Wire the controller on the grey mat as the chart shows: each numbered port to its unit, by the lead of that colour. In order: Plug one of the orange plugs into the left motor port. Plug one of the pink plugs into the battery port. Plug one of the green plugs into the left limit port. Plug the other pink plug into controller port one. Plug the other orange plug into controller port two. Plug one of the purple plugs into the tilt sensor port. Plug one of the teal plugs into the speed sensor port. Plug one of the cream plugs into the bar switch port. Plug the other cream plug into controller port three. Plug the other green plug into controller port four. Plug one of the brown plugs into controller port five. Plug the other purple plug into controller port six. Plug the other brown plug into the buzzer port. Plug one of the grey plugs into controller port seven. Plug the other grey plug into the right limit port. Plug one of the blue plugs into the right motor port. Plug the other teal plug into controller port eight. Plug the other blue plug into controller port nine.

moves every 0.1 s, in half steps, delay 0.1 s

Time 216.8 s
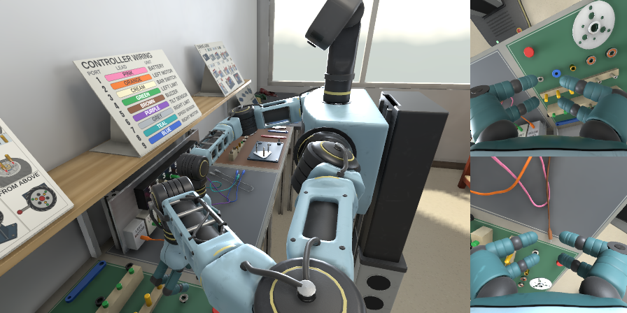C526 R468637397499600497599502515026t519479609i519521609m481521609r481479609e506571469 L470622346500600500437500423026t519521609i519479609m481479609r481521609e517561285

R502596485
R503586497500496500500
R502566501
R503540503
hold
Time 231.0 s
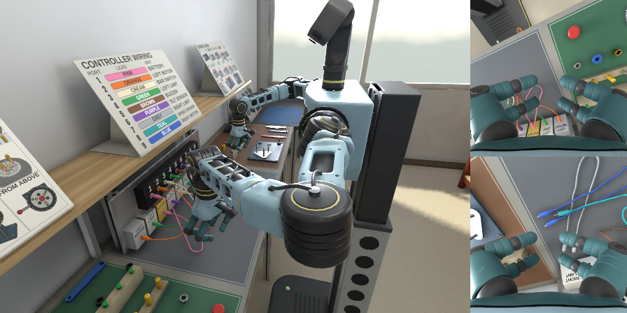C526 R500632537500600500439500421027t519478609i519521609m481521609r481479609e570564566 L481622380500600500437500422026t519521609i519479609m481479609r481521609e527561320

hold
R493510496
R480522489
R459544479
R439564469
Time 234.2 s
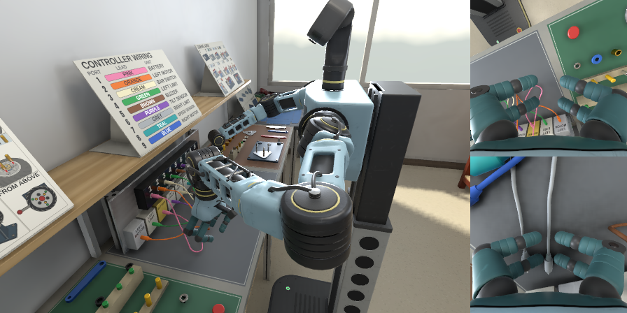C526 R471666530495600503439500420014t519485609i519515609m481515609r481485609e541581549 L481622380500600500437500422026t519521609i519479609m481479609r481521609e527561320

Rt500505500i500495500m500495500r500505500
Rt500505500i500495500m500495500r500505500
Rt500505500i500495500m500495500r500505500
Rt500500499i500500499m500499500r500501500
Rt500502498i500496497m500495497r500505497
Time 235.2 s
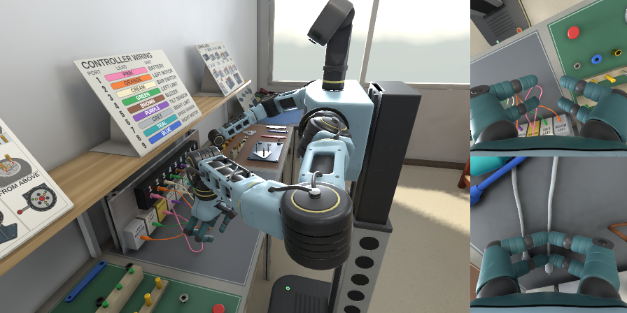C526 R471666530495600504439500420000t519494608i519506608m481508609r481493609e541580549 L481622380500600500437500422026t519521609i519479609m481479609r481521609e527561320

Ri500495497
Rt500504497i500494496m500493495r500507495
Rm500492495r500508495
R502498501t500504497i500493495m500492494r500508494
R502496501m500491494r500509494
R502494501t500505497i500492494m500491493r500509493
R502486499m500490493r500510493
R502474499t500506496i500491493m500489492r500511492
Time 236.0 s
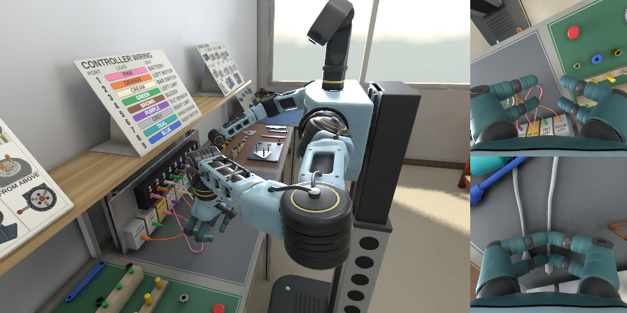C526 R471666530495600504439500420000t519494608i519505608m481508609r481493609e541580549 L480622380500600500437500422026t519521609i519479609m481479609r481521609e527561320

R504458499r500511491
R513434494496498499500t500506495i500490492m500488491r500512490
R528414488486492502500m500488490
R552406473465486508500t500507495i500489491m500487490r500513489
R571408457446480515500m500487489e602466565
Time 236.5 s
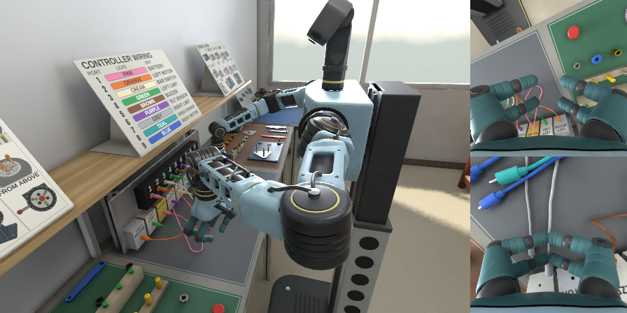C526 R473655529494600500441497419000t519495608i519505608m481507609r481493609e544577553 L480622380500600501437500422026t519521609i519479609m481479609r481521609e527561320

R572416438427474523500t500507494i500488490r500513489
R556426420416472528500m500486488r500514488
R525436397408470535500t500508494i500488489
R496442383407472539500t500508493i500487488m500486487r500514487
R471446377408476543500m500485486r500515486
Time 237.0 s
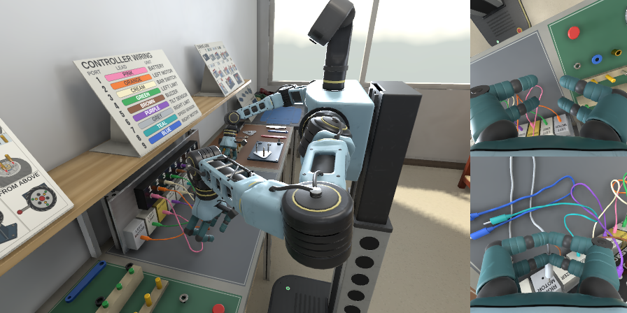C526 R483639513483585450461448424000t519495608i519505608m481507609r481494609e563573563 L481622380500600500437500422026t519521609i519479609m481479609r481521609e527561320

R457452385416482543500
R439460409431486536500m500486487
R425470440449490527500e442556456
R409482474469494517500m500486487
R408490497
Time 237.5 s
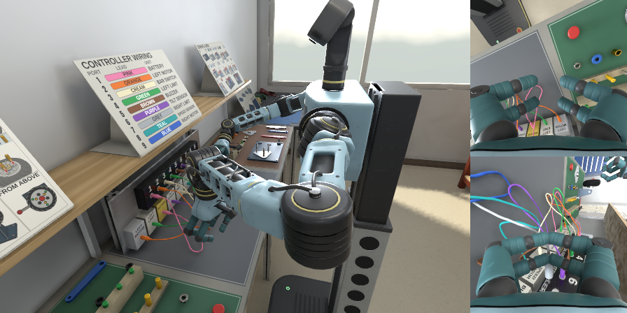C526 R472630493475546415486411456000t519495607i519505608m481506609r481494609e560584558 L481622380500600500437500422026t519521609i519479609m481479609r481521609e527561320

R420496510
R443498512
R467498509
hold
hold
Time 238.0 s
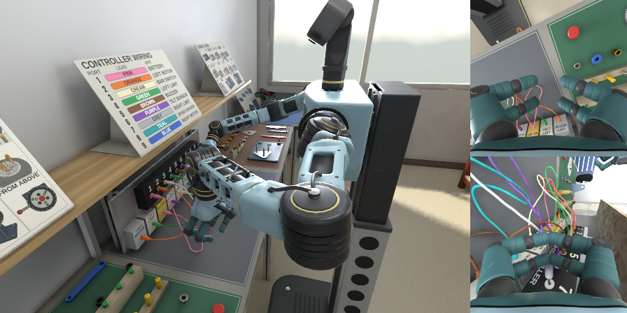C526 R459630495475542413488409460000t519495607i519505608m481507609r481494609e547588550 L480622380500600500437500422026t519521609i519479609m481479609r481521609e527561320

hold
hold
hold
hold
R502500501499498498500r500515486
R501498504499490496500
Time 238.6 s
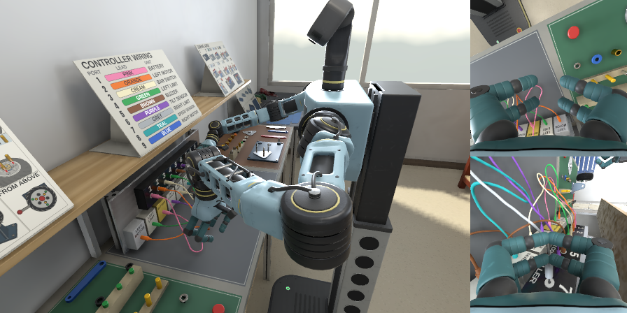C526 R459630495475542413488409460000t519495607i519505608m481507609r481494609e547588550 L481622380500600500437500422026t519521609i519479609m481479609r481521609e527561320

R500496508498480492500
R499492511497474488500
R497492511497474488500t500509493
R495494505
R492498500
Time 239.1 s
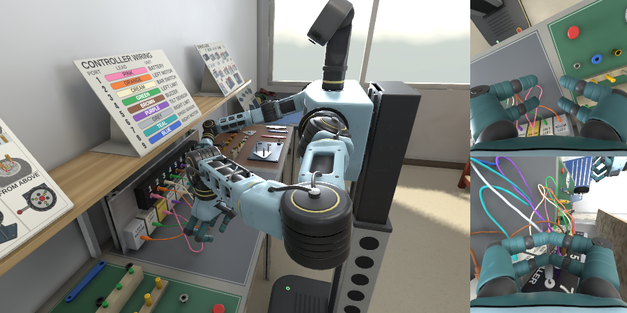C526 R458629497489541410488409460000t519495607i519505608m481507609r481494609e540587545 L480622380500600500437500422026t519521609i519479609m481479609r481521609e527561320

R491500496
R491500498
R493498504501504502500
R495498505
hold
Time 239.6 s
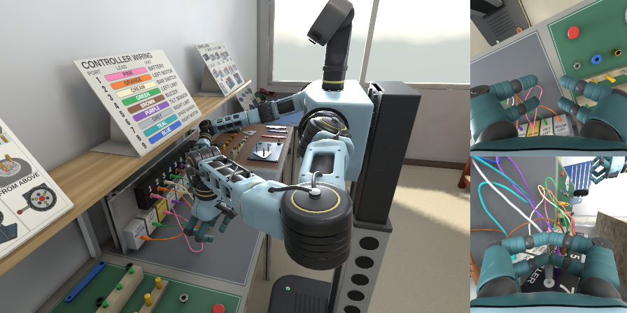C526 R456629496491541409488409460000t519495607i519505608m481507609r481494609e536586541 L481622380500600500437500422026t519521609i519479609m481479609r481521609e527561320

Rm500485486
hold
hold
R502500501500500500500i500486488
hold
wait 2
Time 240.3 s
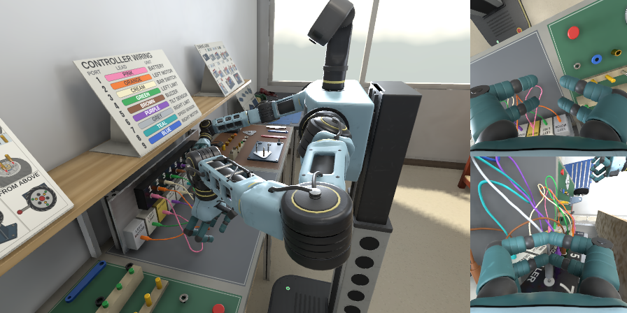C526 R456629496490542410488409460000t519495607i519505608m481507609r481494609e536587541 L481622380500600501437500422026t519521609i519479609m481479609r481521609e527561320

hold
hold
R499498502500502500500
R497496505501506502500
R494496508501510504500
R491494511502514506500
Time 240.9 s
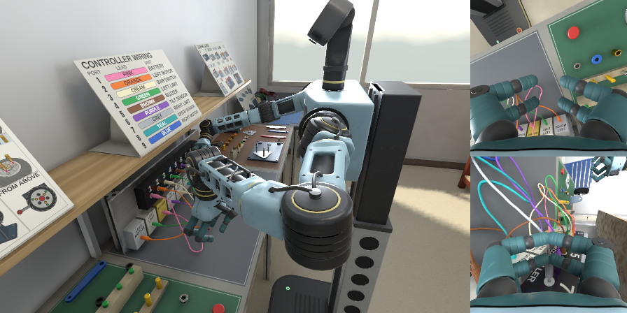C526 R456629496489542410488409460000t519495607i519505608m481507609r481494609e536587541 L481622380500600501437500422026t519521609i519479609m481479609r481521609e527561320

R487496512502512506500
R485496513502510506500m500485486
R482496511
R480496512
R480498510
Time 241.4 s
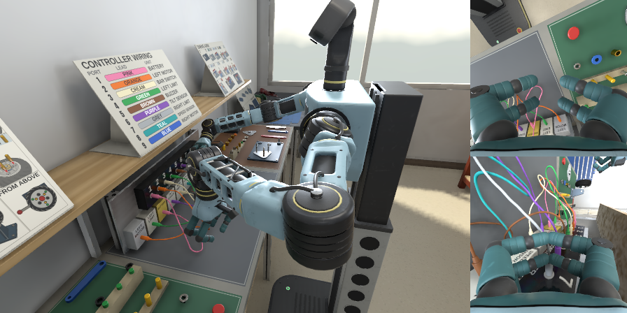C526 R454629498482542411488409459000t519495607i519505608m481507609r481494609e538587543 L481622380500600501437500422026t519521609i519479609m481479609r481521609e527561320

R480498510
R476498511
R472498510
R499500502
hold
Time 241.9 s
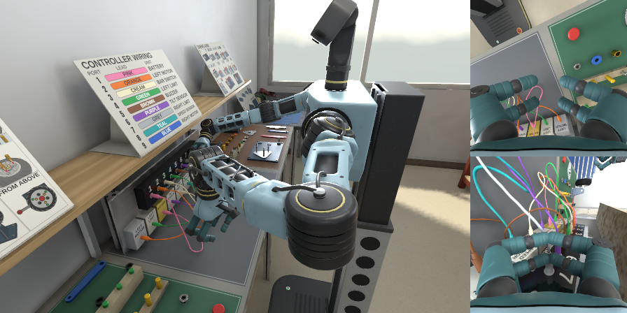C526 R453628498482542411488409459000t519495607i519505608m481507610r481493610e536587541 L482622380499600501437500422026t519521609i519479609m481479609r481521609e527561320

Rr500516485
hold
hold
hold
R502496499t500507494i500488489m500486486r500514487
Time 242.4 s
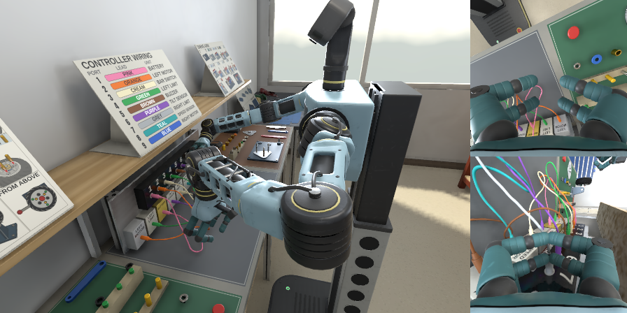C526 R453629498481542411488409459000t519495607i519505608m481507610r481493610e538587543 L481622380500600501438500422026t519521609i519479609m481479609r481521609e527561320

R504496501t500499498i500498495m500495492r500504493
R509496504t500489501i500511500m500508498r500491498
R514494506t500485502i500515502m500513500r500486500
R527490513i500514502m500515501r500485501
R542486515t500493501m500509501r500491501
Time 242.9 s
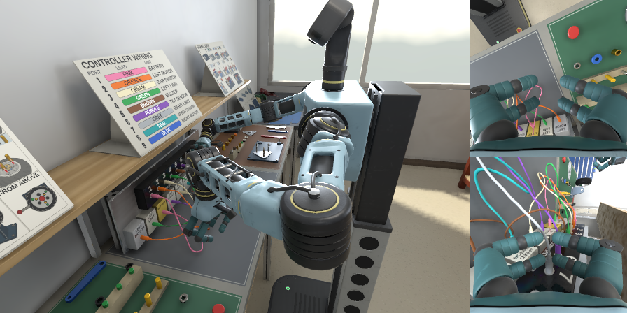C526 R454628499481542411488409459015t519483609i519515608m481515609r481485608e539587544 L480622380500600501437500422026t519521609i519479609m481479609r481521609e527561320

R566486506498502501500
R588486494
R610490483500502500500e601488563
R621492480503504495500e605476562
R618496498512508484500
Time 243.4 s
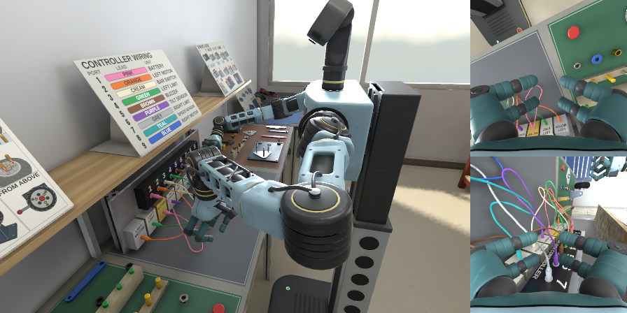C526 R469626499479543412488410459025t519479609i519520609m481521609r481479609e553587554 L481622380500600501437500422026t519521609i519479609m481479609r481521609e527561320

R604500522523512471500
R586504561540520457500
R570508592552528450500
R560512616565536444500
R550514625571542442500
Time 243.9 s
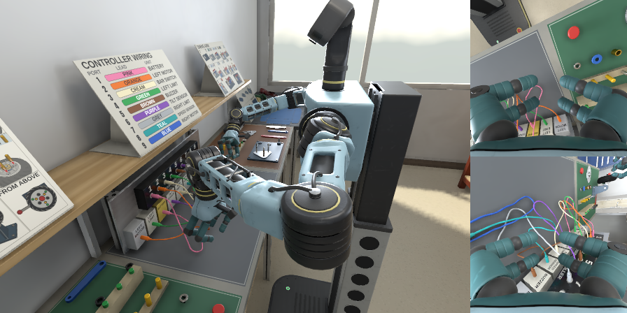C526 R487627508481566427462426444025t519479609i519521609m481521609r481478609e570576564 L481622380500600500437500422026t519521609i519479609m481479609r481521609e527561320

R534522619574546448500
R513532604574548452500
R480546585572546461500
R453560568570544468500e406508477
R427576550562540476500e385522462
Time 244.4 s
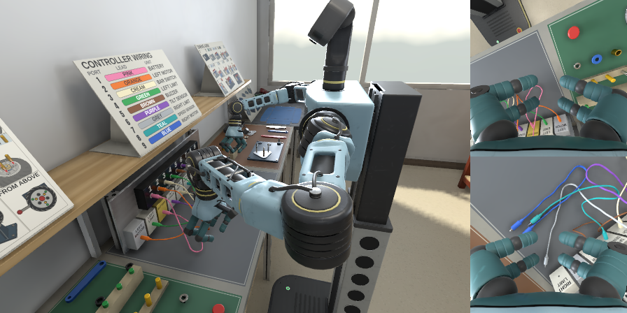C526 R492634530493595470426475438025t519479609i519521609m481522609r481478609e570570565 L481622380500600500437500422026t519521609i519479609m481479609r481521609e527561320

R413586537554534485500e377530448
R411580530537522492500e390532444
R418566525
R441552519
R466540512
